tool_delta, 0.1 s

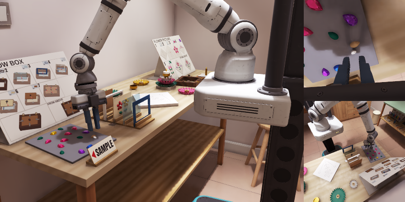R -205 386 909, 14 98 -15, 77 -1 64, 17. Base. Camera 1200, 0 31 95, 100 0 0

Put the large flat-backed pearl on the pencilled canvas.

R500500504500479500500 B500500500
